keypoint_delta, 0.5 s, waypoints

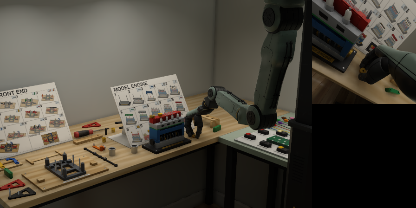R 187 809 2152, 0 100 0, -64 0 77, 20, tips 19 36 149, 31 75 151, 8 77 151, -14 52 68. Base. Camera 1648, 0 29 96, 100 0 0

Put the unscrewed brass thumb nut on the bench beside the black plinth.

R500500500510501488490501511t501492499i500508499m500505499r500497510 B500500500
